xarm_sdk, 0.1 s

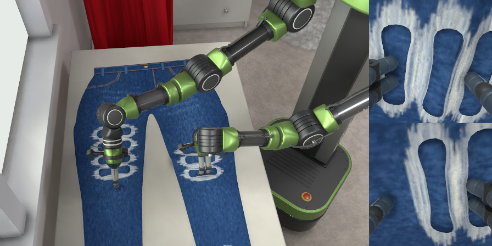R 798 -410 18, 2 -3 -100, -71 -70 0, 82, tips 0 -50 145, 12 47 147, -12 50 146. L 577 -212 17, 1 0 -100, -64 -77 -1, 74, tips 0 47 146, 12 -44 147, -12 -45 147. Camera 1205 180 1197, -49 -36 -79, -62 78 2
right.set_servo_cartesian([797.7, -409.5, 17.7, 180.0, -2.1, -45.6])
right.set_gripper_position(550)
right.move_thumb(0.0, -50.4, 145.4)
right.move_index(11.5, 46.8, 147.0)
right.move_middle(-11.5, 50.0, 146.3)
left.set_servo_cartesian([577.4, -211.9, 17.4, -179.6, -0.3, -39.9])
left.set_gripper_position(500)
left.move_thumb(0.0, 46.7, 145.6)
left.move_index(11.5, -44.3, 146.8)
left.move_middle(-11.5, -44.7, 146.7)

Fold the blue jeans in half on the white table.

right.set_servo_cartesian([796.7, -408.5, 12.0, 179.6, -1.8, -45.5])
right.set_gripper_position(415)
right.move_thumb(0.0, -52.4, 145.4)
right.move_index(11.5, 35.8, 146.0)
right.move_middle(-11.5, 37.0, 146.3)
left.set_servo_cartesian([577.6, -211.4, 11.4, -179.6, 0.0, -39.9])
left.set_gripper_position(453)
left.move_thumb(0.0, 50.8, 145.3)
left.move_index(11.5, -32.3, 146.8)
left.move_middle(-11.5, -32.7, 146.7)
